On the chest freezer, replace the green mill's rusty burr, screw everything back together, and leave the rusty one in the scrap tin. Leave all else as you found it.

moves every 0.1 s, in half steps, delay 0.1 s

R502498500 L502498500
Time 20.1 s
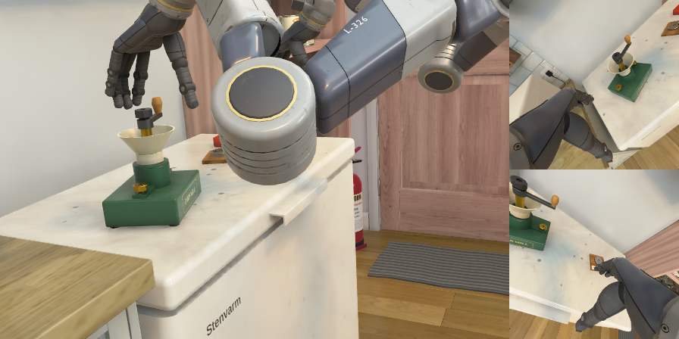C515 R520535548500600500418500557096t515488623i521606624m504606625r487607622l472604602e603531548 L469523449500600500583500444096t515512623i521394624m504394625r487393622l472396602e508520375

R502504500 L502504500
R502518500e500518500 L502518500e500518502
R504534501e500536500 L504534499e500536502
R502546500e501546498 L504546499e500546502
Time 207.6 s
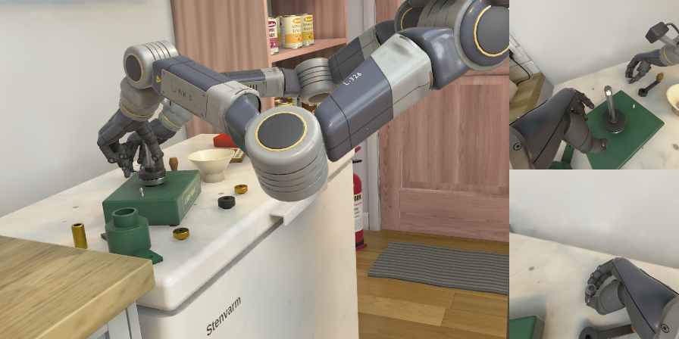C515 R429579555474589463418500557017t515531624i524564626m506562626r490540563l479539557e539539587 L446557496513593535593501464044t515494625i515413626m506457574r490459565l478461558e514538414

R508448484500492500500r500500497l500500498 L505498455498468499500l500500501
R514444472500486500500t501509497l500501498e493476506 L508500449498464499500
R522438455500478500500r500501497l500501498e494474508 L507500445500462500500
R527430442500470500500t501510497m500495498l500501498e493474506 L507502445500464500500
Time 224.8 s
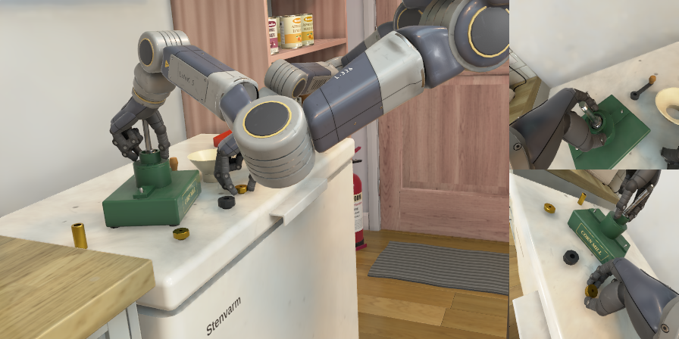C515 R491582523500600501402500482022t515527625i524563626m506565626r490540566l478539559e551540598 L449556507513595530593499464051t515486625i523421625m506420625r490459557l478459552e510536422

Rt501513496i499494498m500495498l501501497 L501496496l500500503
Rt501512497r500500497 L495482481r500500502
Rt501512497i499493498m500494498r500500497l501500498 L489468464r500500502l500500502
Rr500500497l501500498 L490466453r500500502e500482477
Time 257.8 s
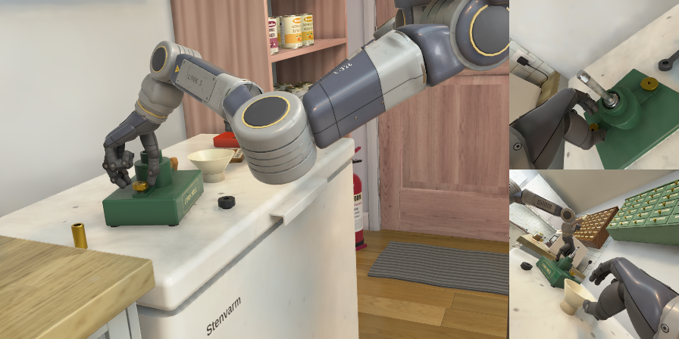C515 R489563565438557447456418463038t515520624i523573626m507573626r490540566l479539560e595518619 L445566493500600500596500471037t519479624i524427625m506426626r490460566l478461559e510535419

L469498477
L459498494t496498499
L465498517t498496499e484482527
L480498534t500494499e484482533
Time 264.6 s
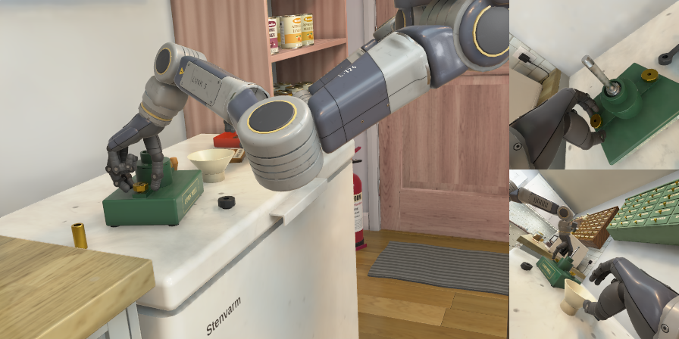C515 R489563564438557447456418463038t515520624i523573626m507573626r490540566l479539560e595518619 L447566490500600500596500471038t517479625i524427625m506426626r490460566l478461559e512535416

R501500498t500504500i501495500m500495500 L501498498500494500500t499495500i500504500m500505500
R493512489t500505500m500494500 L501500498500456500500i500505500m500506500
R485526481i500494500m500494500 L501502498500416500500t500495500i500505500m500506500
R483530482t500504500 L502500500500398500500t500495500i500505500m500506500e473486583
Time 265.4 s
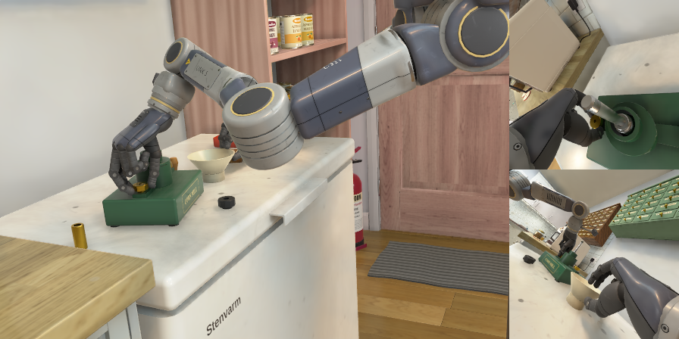C515 R484572560438557447456418463024t515527624i523565625m507566626r490541566l478539560e589526617 L447566490500600500588500547024t514472625i524435626m506432627r490460566l478461559e507533434

Rt500499500i500502500m500502500r500500501l500500501 L503500497500506500500t501491497i499505498m500507498r500500498l501499498
Rt500499501 L503500497500546500500t501487496i498506497m500507498r500500497e508504457
L501500498500586500500t501489497i498506498l501499497
L503498497502604500500r500500497
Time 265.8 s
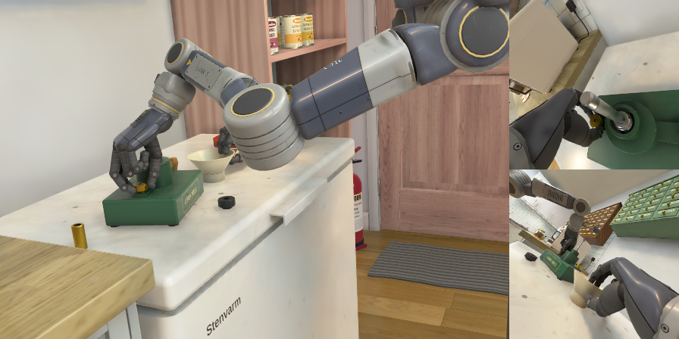C515 R483573559438557447456418463021t515529624i524565625m507565625r490540566l478539560e588527617 L447567490500600499593500536020t516471624i524436625m506435625r490460564l479460558e507533430

L504498499502608500500t497489497i499507499r500500497l500500498e525510426
R500500498 L502498501500604500500t495488496i499508498m500506498r500500497l500500498e518494440
L502498500500596500500t493487496i499509498m500507498r500500497l500500498
R502498500 L502498500502594500500t492487496m500506498l500499498e506492482
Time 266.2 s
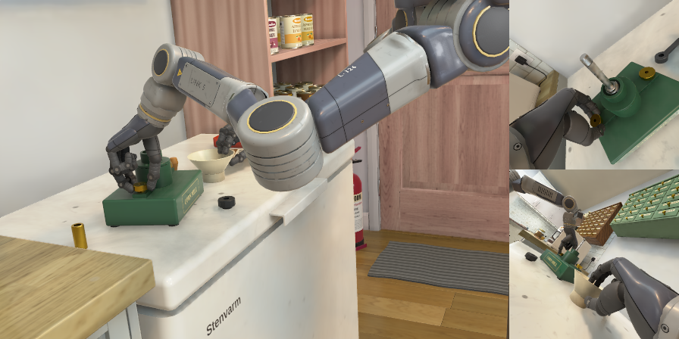C515 R483573559438557447456418463023t515528625i524566625m507566625r490540566l478539560e588528617 L447567490500600499591499459019t520469624i523436625m506436625r490460561l479460555e512535414

L504498499502592500500t489487496r500499497l500499498
L504498499502578501500t486488496i500509497l500499498
L504498501502544501500
Lt483489496r499499499l500499498
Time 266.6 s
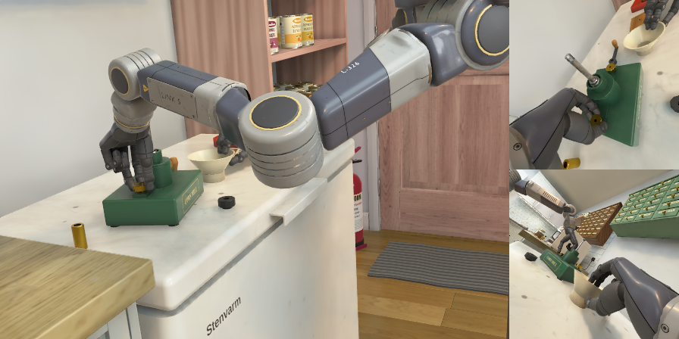C515 R483573559438557447456418463023t515528625i524566625m507566625r490540566l478539560e588527617 L447567489500600500549500413015t527467623i523436625m505439624r490459558l478459552e512533414

hold
L504498501498504500500
Lm502504499r500499499
Li500507498
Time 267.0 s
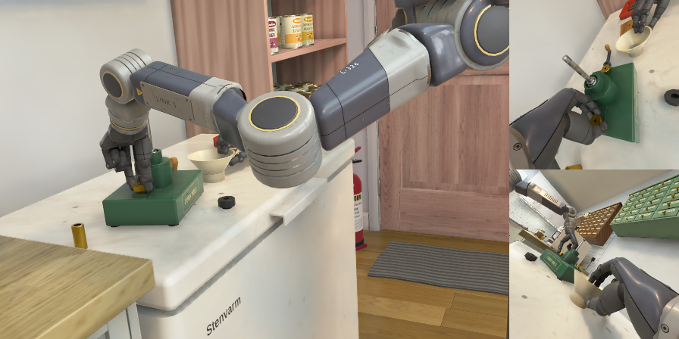C515 R483573559438557447456418463023t515528625i524566625m507566625r490540566l478539560e588527617 L447567490500600501544501410015t526467623i524437625m505438624r490458557l478458551e512533414

Rt500506500i500496500m500495500 Lt493494498i500503499m501502499
Lt498499500i500501500m500501500r500500501
R502500500t500506500i500496500m500495500 Lt499501500i500499500m499499500r500501501
Rt500506500i500496500m500495500 Lt499503500i500498500m500497500
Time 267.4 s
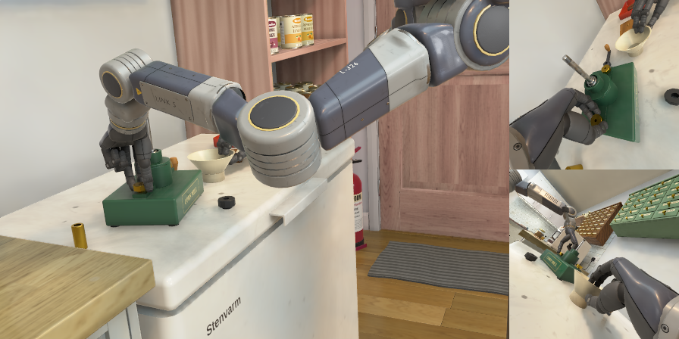C515 R483573559438557447456418463016t515532625i524563625m507562625r490540566l478539560e588527617 L447567489500600501544501410016t528468623i524436625m505438625r490458556l478458550e512533414

Rt500505500i500496500m500495500 Lt498504500i500496500m500495500
Rt500505500i500496500m500495500 Lt496508501i500493500m500492500r500500501l500501501
Rt500506500i500496500m500495500 Lt491510501i500490500m501490500r500501504l500501503
Rt500501499i500496500m500495500 Lt491507501i500490500l501503504
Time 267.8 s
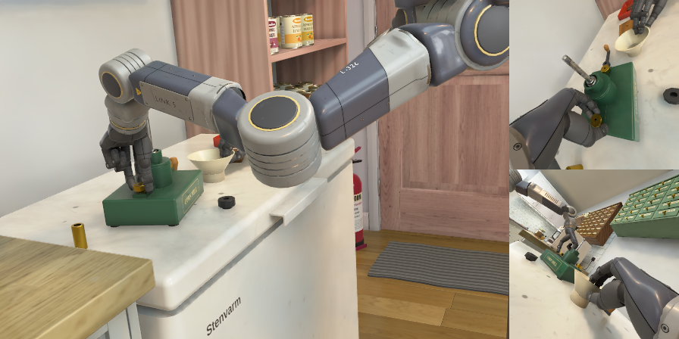C515 R483574559438557447456418463005t515538625i524558625m507557625r490540566l478539560e588528617 L447567489500600501543501410024t526472623i524434625m504433625r490458557l478458551e512533414

Rt500504499i500499500m500498499 Lt493504501i500490500m502497501r500501507l501502505
Rt501511496i499497498m499496497r500500498l501500498 Lt496501500i501490500l500501503
Rt502518493i499495497m499494496r500500497l501500497 Lt497501500i501491500r500500504l500500502
Rt502520493i498492497m499492496 Li502491500r500500502l500500502
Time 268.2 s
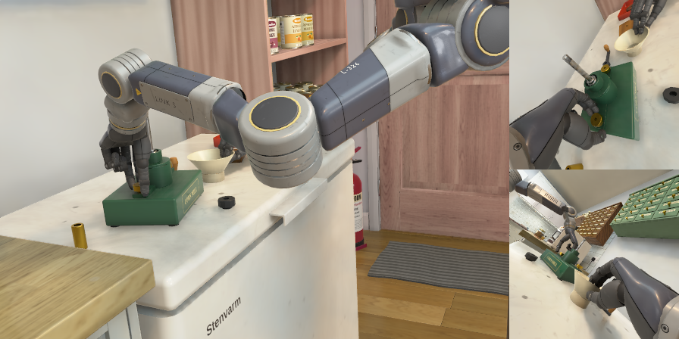C515 R483574559438557447456418463002t515539625i524557625m506555625r490540565l479539559e588528617 L447567489500600501543501410037t517479625i522428625m506427626r490460564l478461556e512533414

Rt501518493r500500497l501500497
R503498503m499491496r500500497 Li502492500l501500502
Rr500500497l501500498
Rr500500497l500500498 Li503492501l500500502
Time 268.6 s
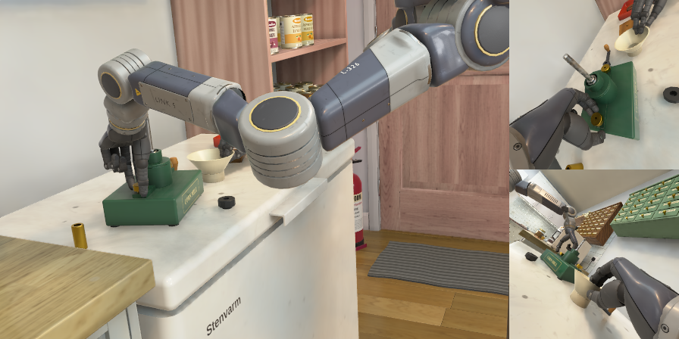C515 R483574559438557447456418463000t515541624i523557625m506556625r490540562l479539556e588528617 L447567489500600501543501410038t515480625i523427625m506427626r490460566l479461558e512533414

Ll500500501
Rr500501497l500500498
L507496511
R502482500r500501498l500501498 L506480509
R501462498 L506458509i502494500
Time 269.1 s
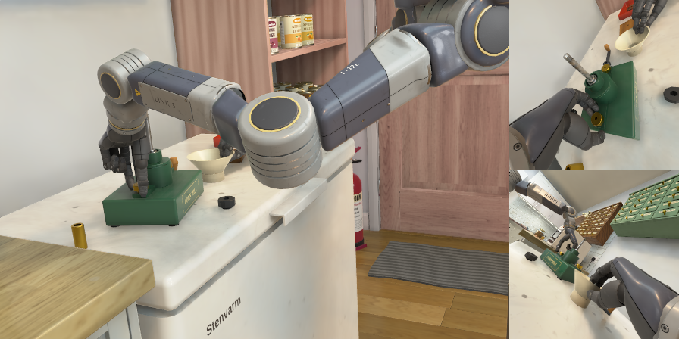C515 R483574559438557447456418463000t515541624i523557625m506555625r491541558l479539553e588527617 L447567488500600501543501410039t515480625i524425626m506427626r490460566l479461560e512533414

R496440484500504500500r499501498 L503452503498500500500i502495500
R487426464500508500500 L497460495500496500500i502496500
R481418449500510502500t501516494r499501499l500501499 L487478481500486500500i501500500e495482495
R477416440500512502500 L479494474498476500500i499505500e501486487
